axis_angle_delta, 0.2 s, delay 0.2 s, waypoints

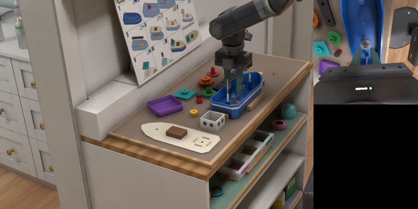R 460 -154 92, 0 0 -100, -99 14 0, 28. Base. Camera -49 1303 857, 43 -77 -47, -89 -44 -8

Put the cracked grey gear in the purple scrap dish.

position: 0.0 0.0 -2.8; rotation: 0.01 0.80 -0.59 0.2
base: 0.0 0.0 0.0
